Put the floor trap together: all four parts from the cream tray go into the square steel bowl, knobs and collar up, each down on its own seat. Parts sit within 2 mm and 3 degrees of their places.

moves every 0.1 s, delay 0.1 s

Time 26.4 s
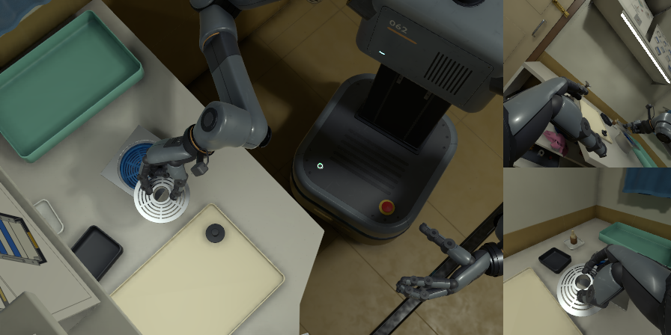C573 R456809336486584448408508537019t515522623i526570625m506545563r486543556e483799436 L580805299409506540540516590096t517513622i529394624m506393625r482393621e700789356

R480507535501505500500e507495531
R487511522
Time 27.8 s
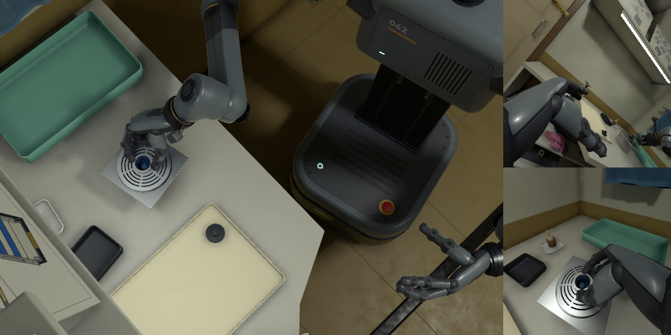C573 R447817351484584447411510544020t517522624i526570625m506545563r486543556e488799452 L580805299409506540540516590096t517513622i529394624m506393625r482393621e700789356

R501504503494500502500t504516497i499484496
Rt501505499i499495499
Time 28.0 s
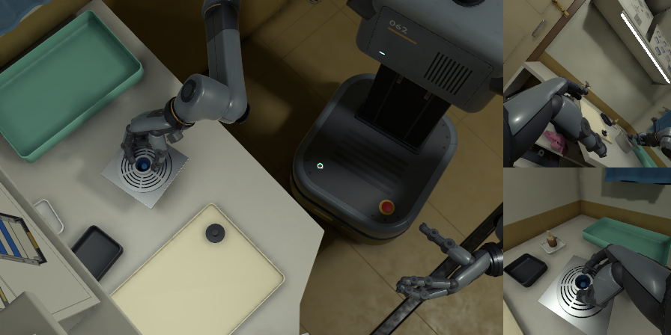C573 R447817351484582444410511543020t516522624i526570625m506545563r486543556e489800453 L580805299409506540540516590096t517513622i529394624m506393625r482393621e700789356

Rt500499500i500501500
Rt500499500i500501500
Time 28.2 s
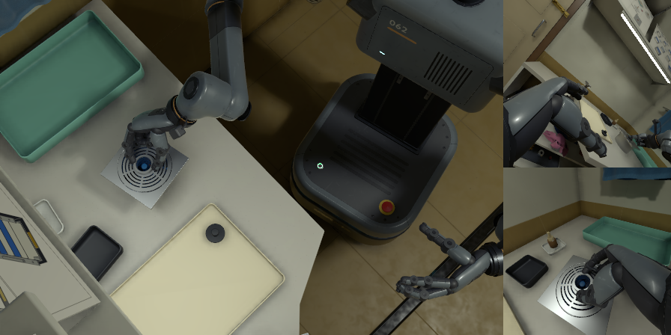C573 R447818351482580442410511543020t516521624i526570625m506545563r486543556e490801455 L580805299409506540540516590096t517513622i529394624m506393625r482393621e700789356

Rt500498500i500502500
Ri500502500
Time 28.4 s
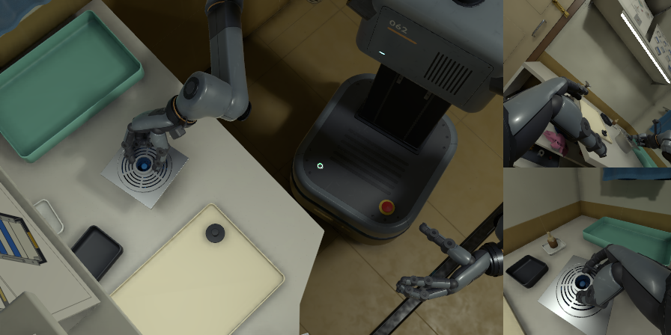C573 R447818351482580442410511543023t516520624i526572625m506545563r486543556e490801455 L580805299409506540540516590096t517513622i529394624m506393625r482393621e700789356

Rt501495500i501505500m500500502r500499502
Rt501492500i501508500m500499506r500499505
Rt501494500m500500506r500499505
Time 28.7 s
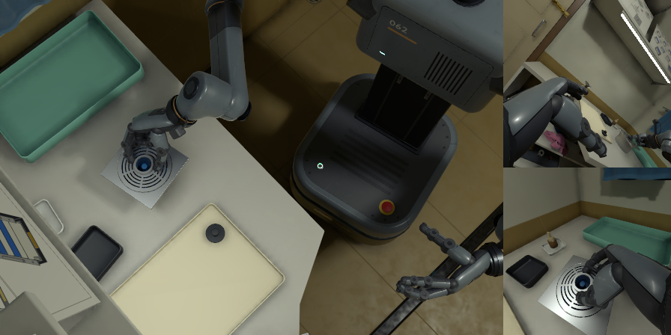C573 R447818351483580442410511543024t516519624i526573625m506545563r486543556e490801454 L580805299409506540540516590096t517513622i529394624m506393625r482393621e700789356

Rm500500506r500499505
Rt500499500i500501500m500500506r500499505
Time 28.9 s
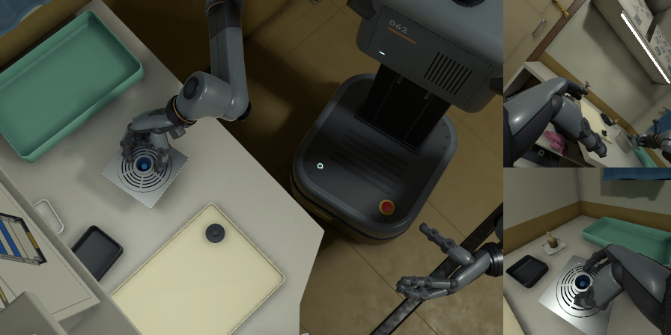C573 R447818351483580442410511543033t517513624i526579625m506544568r487542560e490801454 L580805299409506540540516590096t517513622i529394624m506393625r482393621e700789356

R500499500r500499505
R500493500m500499504
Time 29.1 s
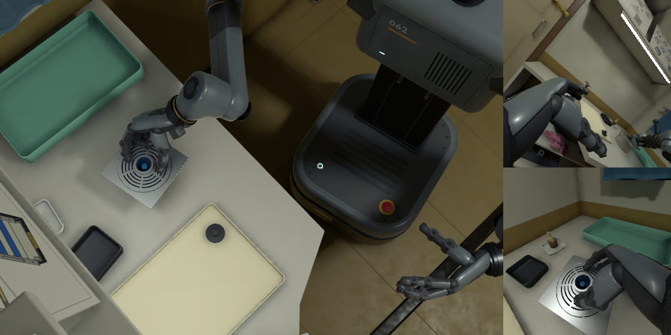C573 R447818351483580442410511543034t517512624i527581625m506544571r487541563e490801454 L580805299409506540540516590096t517513622i529394624m506393625r482393621e700789356

R501487499t500504500i500497500
R505486495t500510500i499492500
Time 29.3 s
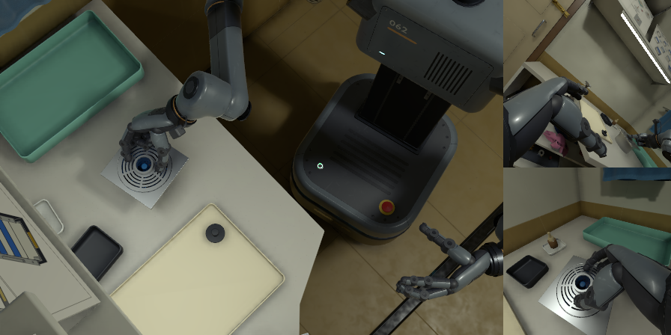C573 R447817351483580442410511543034t517512624i527580625m506544574r487541566e490800454 L580805299409506540540516590096t517513622i529394624m506393625r482393621e700789356

R511487490499499499500t500504500i500494500e494498489
R520490482t500506499i499494499m500500499e493501482
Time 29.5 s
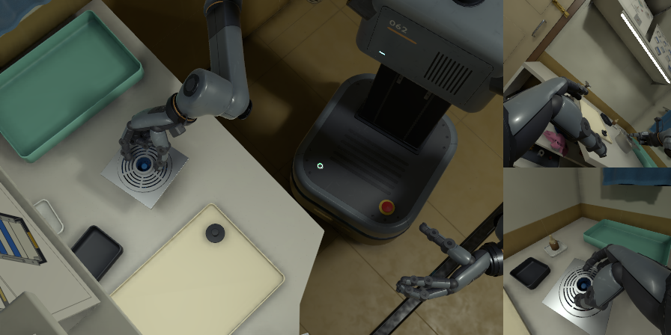C573 R448813350482580442410511543029t517515624i526578625m506543575r487541566e489800453 L580805299409506540540516590096t517513622i529394624m506393625r482393621e700789356

R528494474499499499500t499500500i500498500m500501500e494506473
R533500469499498499500t500503500i500495500e496509469
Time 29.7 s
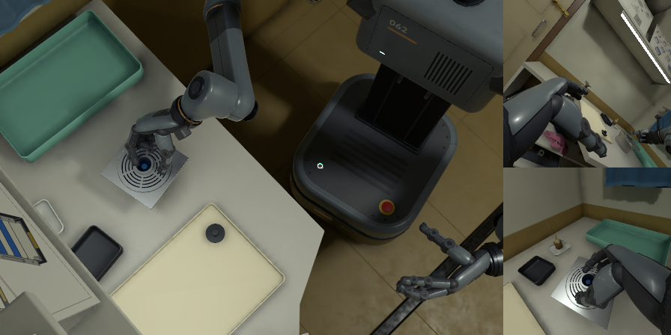C573 R452811347484579441410513542024t517518624i526574625m506543575r487541566e488800449 L580805299409506540540516590096t517513622i529394624m506393625r482393621e700789356

R536504468499497498500t500503500m500500501e499510467
R536508468499497498500t500504500e502511467
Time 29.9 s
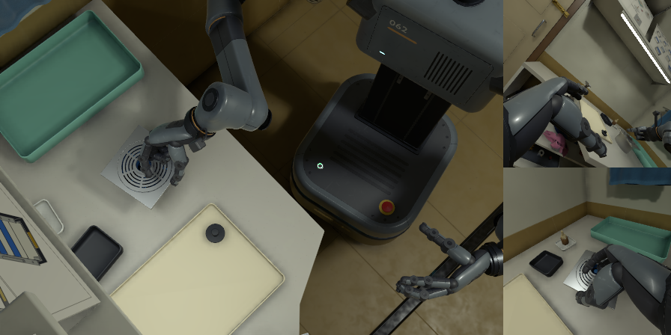C573 R459811340485579441410513541023t517519624i526572625m506544575r487541566e487802442 L580805299408506540540516590096t517513622i529394624m506393625r482393621e700789356

R535512469499497498500t500504499i499496499m500499500e505511469
R533517470498497498500t501512498i499488497m500500497r500500498e507511473
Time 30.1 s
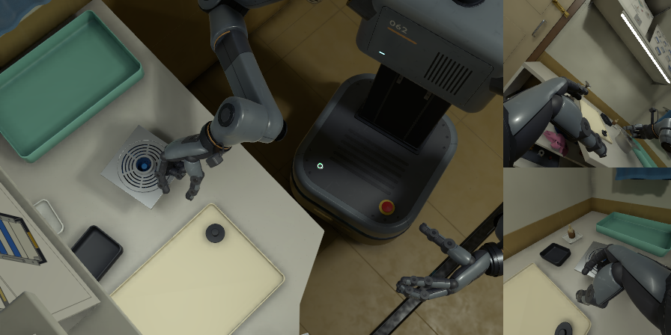C573 R467813333487579440409515539019t517522623i526569625m506544575r487541566e487805435 L580805299408506540540516590096t517513622i529394624m506393625r482393621e700789356

R531522472498497498500t501500500i500499500m500500499r500500501e509511477
R524526479t501505499i500495499m500500499r500500499e510510485
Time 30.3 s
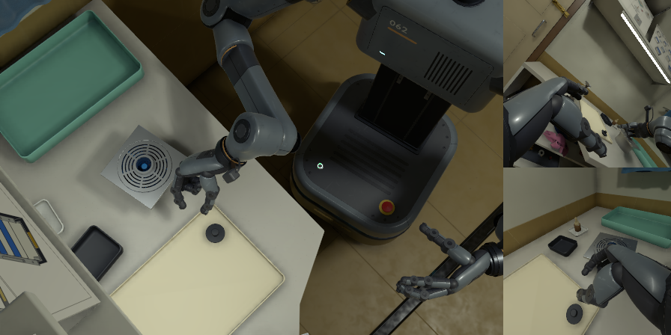C573 R475816326490578439409517537013t517525623i525565624m506544575r487541566e489807428 L580805299408506540540516590096t517513622i529394624m506393625r482393621e700789356

R516527486499499499500t499496501i500507502m500500502r500500501e509508494
R508523493499499499500m500500501e506505500
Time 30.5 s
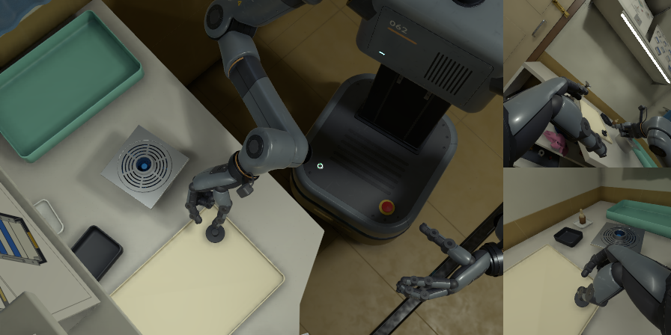C573 R480822321491578438408518536011t518527623i525564624m506544574r487541566e491809424 L580805299408506540540516590096t517513622i529394624m506393625r482393621e700789356

R503516498
R501508500
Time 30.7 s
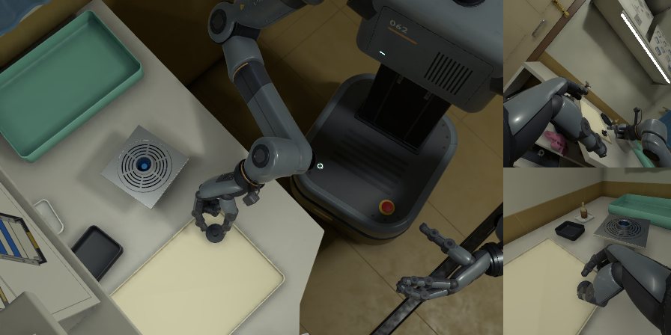C573 R482827319492578437408519535013t517526623i525567625m506544575r487541566e492811424 L580805299408506540540516590096t517513622i529394624m506393625r482393621e700789356

hold
Rt500499500
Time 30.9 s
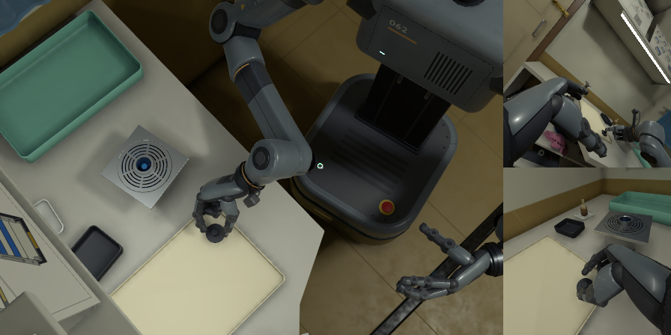C573 R482829319492577437408519535015t517525623i525568625m506544575r487541566e493811424 L580805299409506540540516590096t517513622i529394624m506393625r482393621e700789356

hold
R499500501
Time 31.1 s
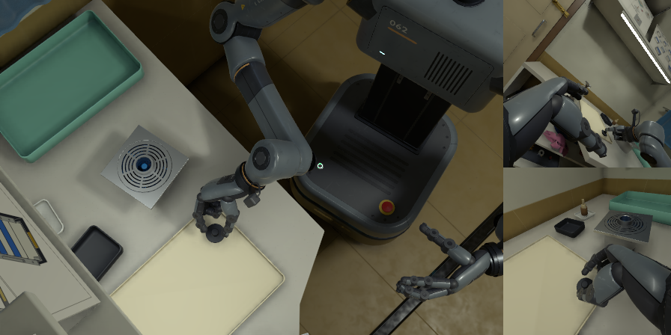C573 R483830319492577437408519535015t517524623i525568625m506544575r487541566e493811425 L580805299409506540540516590096t517513622i529394624m506393625r482393621e700789356

R500504501
R500509502t500502501i499496500
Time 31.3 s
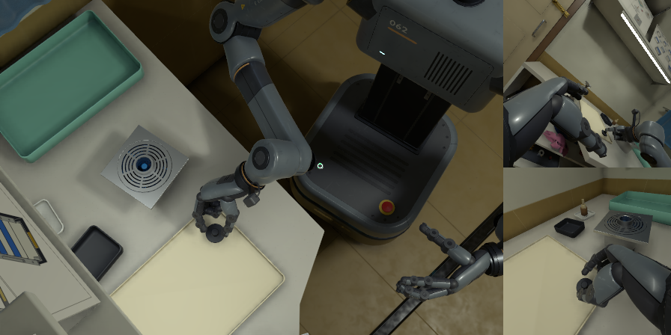C573 R482830319492577437408519535016t517524623i525568625m506544575r487541566e493811425 L580805299409506540540516590096t517513622i529394624m506393625r482393621e700789356

R500509502t500504501i499494500
R500506501t500505500i499494500
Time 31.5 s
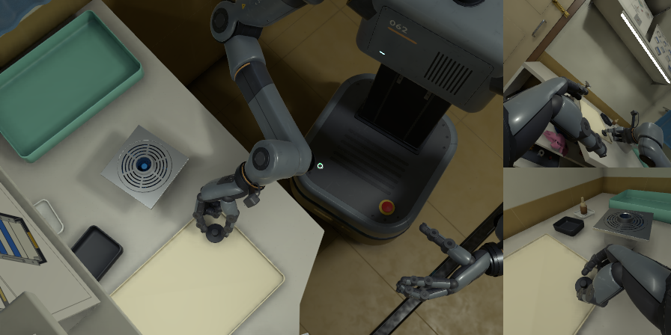C573 R482832319492578437408519535014t517525624i525567625m506544575r487541566e493811425 L580805299409506540540516590096t517513622i529394624m506393625r482393621e700789356

R500503500t500506500i499493500
Rt500506500i499494500
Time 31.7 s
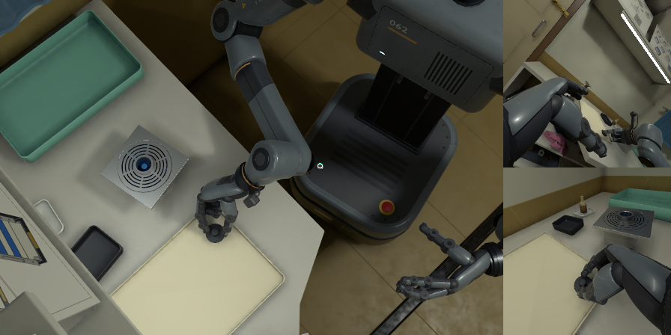C573 R482833319492578437408519535009t517528624i525563625m506544575r487541566e493812426 L580805299409506540540516590096t517513622i529394624m506393625r482393621e700789356

Rt500505500i499493500
Rt500506499i499493499
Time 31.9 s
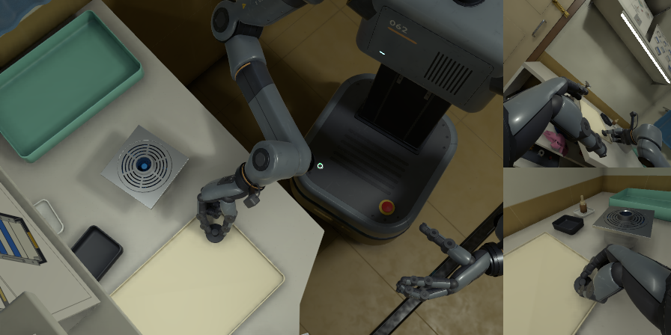C573 R482833319492578437408519535004t517531624i525560626m506544575r487541566e494812426 L580805299409506540540516590096t517513622i529394624m506393625r482393621e700789356

Rt501505498i500494497
Rt501510497i499490496m500500497r500500498
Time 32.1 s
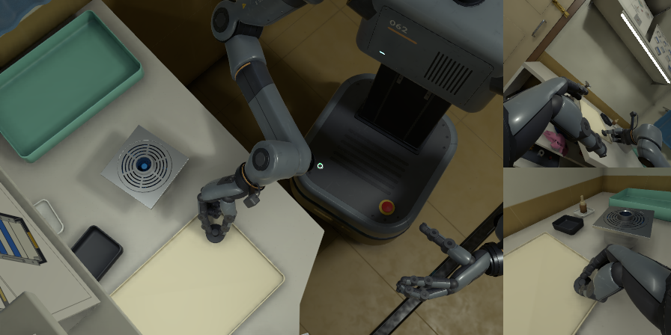C573 R482833319492577437408519535003t516531624i524558626m506544575r487541566e494812426 L580805299409506540540516590096t517513622i529394624m506393625r482393621e700789356

Rt502514495i499486494r500500497
Ri499487495m500500497
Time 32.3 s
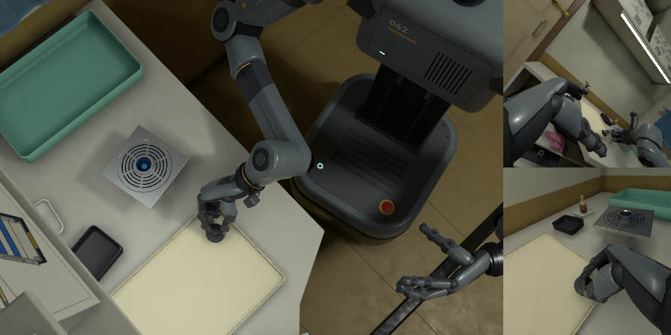C573 R482833319492578437408519535002t516532624i524558625m506544573r487541565e494812426 L580805299409506540540516590096t517513622i529394624m506393625r482393621e700789356

R500499500t503514496i499486495m500500497r500500497
R500492500m500500497r500500497
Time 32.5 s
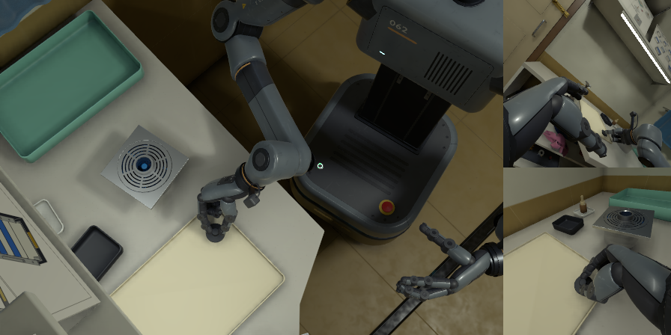C573 R482833319492578437408519535001t515533623i524557625m506544572r487541564e494812426 L580805299409506540540516590096t517513622i529394624m506393625r482393621e700789356

R498482502m500500497
R492473507500502500500m500500497r500500497e492494499
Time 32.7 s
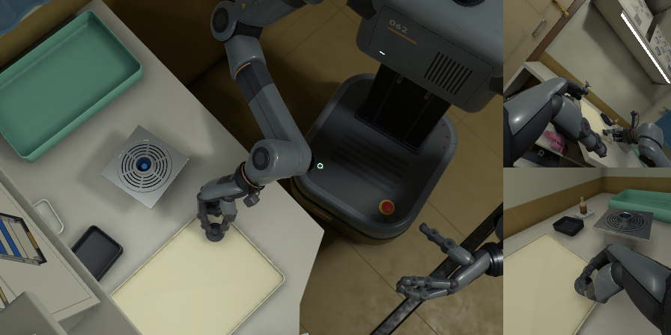C573 R482831319492577437408519535001t515533623i524557625m506544570r487541562e493812426 L580805299409506540540516590096t517513622i529394624m506393625r482393621e700789356

R485466513500504500500e490491502
R477465520500505499500m500500497r500501497e491490509
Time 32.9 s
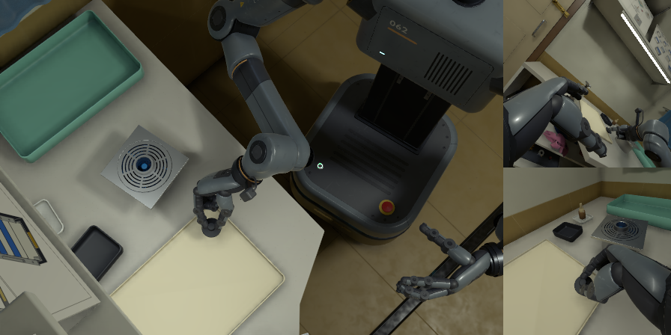C573 R480824322491577437409519537001t515533623i524557625m506544568r487541560e492810426 L580805299409506540540516590096t517513622i529394624m506393625r482393621e700789356

R470468526500505500500e491490515
R466473531501506500500t504513496m500500497r500501498e492491520
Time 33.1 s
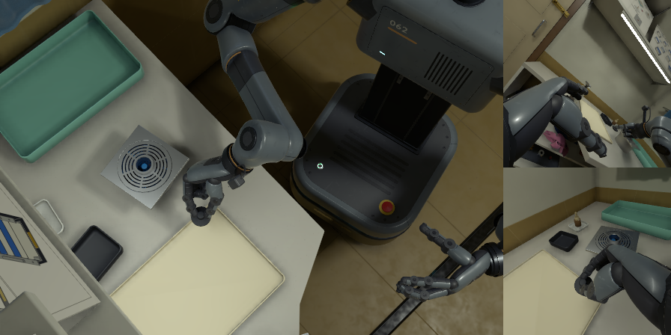C573 R474816326489577438410519540001t515533623i524557625m506544566r487541558e490808427 L580805299409506540540516590096t517513622i529394624m506393625r482393621e700789356

R464478532501506500500e494491523
R463483533500506500500e497491526
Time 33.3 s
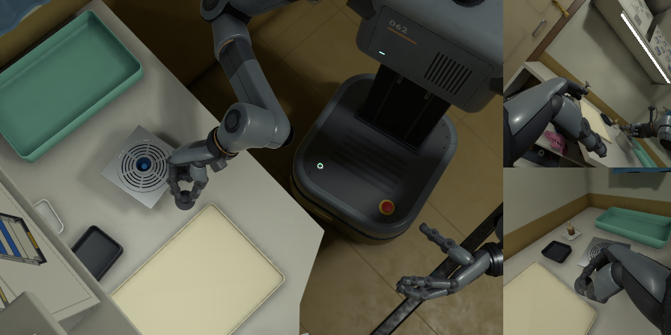C573 R467811334486578439412519544001t515533623i524557625m506544565r487542557e488806432 L580805299409506540540516590096t517513622i529394624m506393625r482393621e700789356

R462488533500506500500t504513496i499486494m500501499r500501499e499492527
R465496531500506500500e502493526
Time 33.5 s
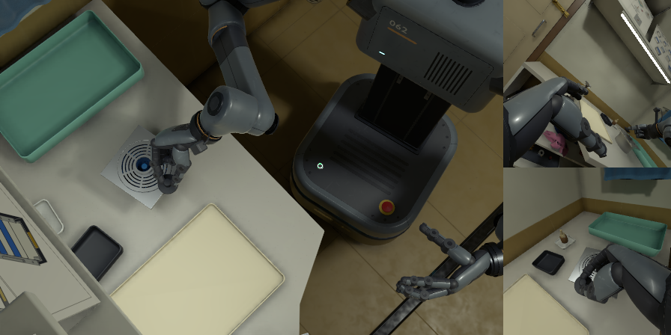C573 R458807341484578439414519548001t515533623i524557625m506544564r487542557e487804438 L580805299409506540540516590096t517513622i529394624m506393625r482393621e700789356

R470503527500505501500
R480509518
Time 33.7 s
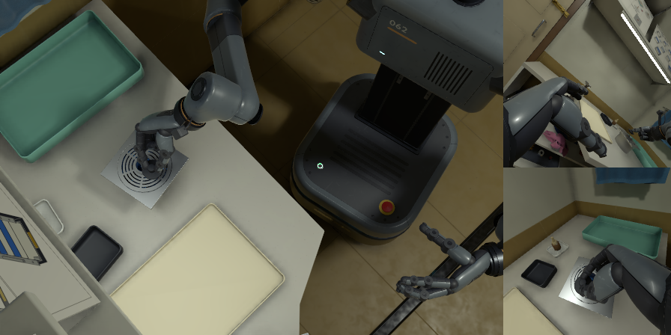C573 R451807348482578440416520551002t515532623i524557625m506545563r486543556e488803444 L580805299409506540540516590096t517513622i529394624m506393625r482393621e700789356

R490511509500502500500
R497507503
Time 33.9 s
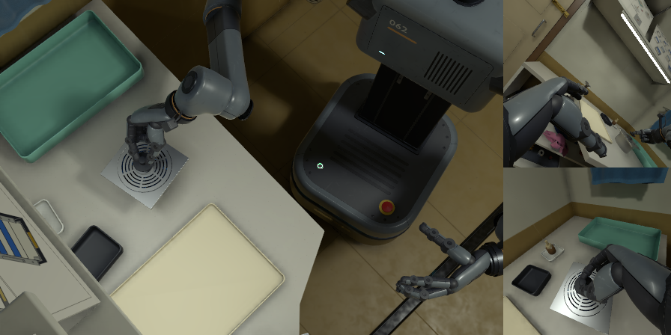C573 R447809351480578440417519552002t515532623i524557625m506545563r486543556e489802448 L580805299409506540540516590096t517513622i529394624m506393625r482393621e700789356

hold
hold
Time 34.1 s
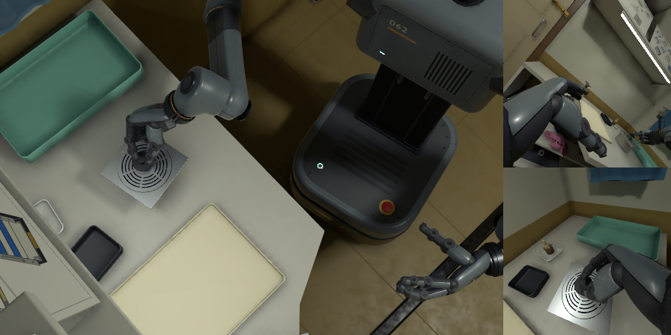C573 R447810351480578440417520553002t515532623i524557625m506545563r486543556e490803449 L580805299409506540540516590096t517513622i529394624m506393625r482393621e700789356

R500505500
R500510499
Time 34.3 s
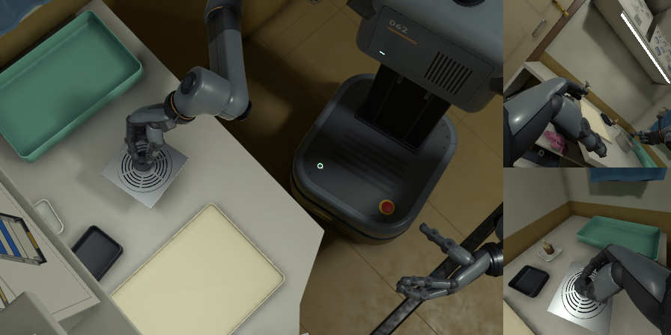C573 R447810351480577440417519553002t515532623i524557625m506545563r486543556e490803449 L580805299409506540540516590096t517513622i529394624m506393625r482393621e700789356

R500512499
R500510500t504510497i499490496
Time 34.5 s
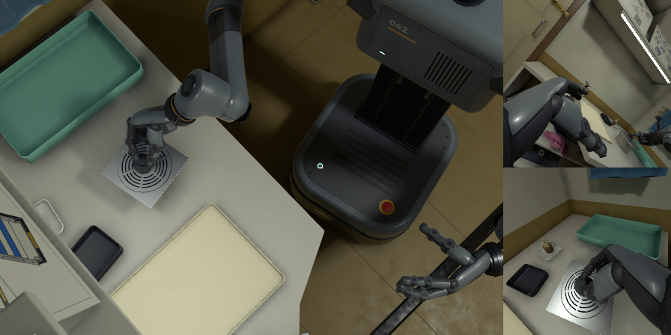C573 R447813351480578440417520553002t515532623i524557625m506545563r486543556e490803449 L580805299409506540540516590096t517513622i529394624m506393625r482393621e700789356

Rt501503499i499497499
Rt499500500i500501500
